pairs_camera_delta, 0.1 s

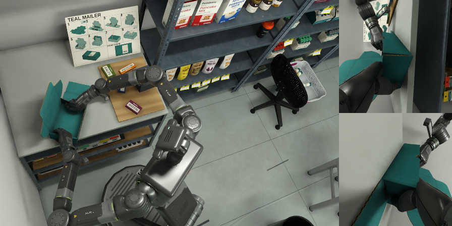R -554 -47 1844, -93 -1 38, -18 88 -44, 0, tips 13 38 124, 24 52 125, 3 50 125, -10 43 56, -22 42 51. L -587 138 1751, -81 5 59, -20 91 -35, 7, tips 12 -46 123, 21 -69 124, 4 -67 125, -12 -69 121, -27 -70 109. Base. Camera 2620, 22 -41 -88

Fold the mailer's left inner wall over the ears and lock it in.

R: position x=-2 y=+3 z=+8 rotation rx=+0.1 ry=-2.4 rz=+0.4 grip=+1 thumb thumb_x=+0 thumb_y=-1 thumb_z=+0 index index_x=+0 index_y=+1 index_z=+0 middle middle_x=-2 middle_y=+1 middle_z=+0 ring ring_x=+0 ring_y=+0 ring_z=+0 little little_x=+1 little_y=+0 little_z=+1 | L: position x=-6 y=+4 z=+14 rotation rx=-1.4 ry=-1.9 rz=+0.1 grip=-6 thumb thumb_x=+4 thumb_y=-12 thumb_z=-5 index index_x=+0 index_y=-1 index_z=+0 middle middle_x=+0 middle_y=+1 middle_z=+0 ring ring_x=+0 ring_y=+1 ring_z=+0 little little_x=+0 little_y=+1 little_z=+0 | base forward=+0 left=+0 turn_left=+0.0
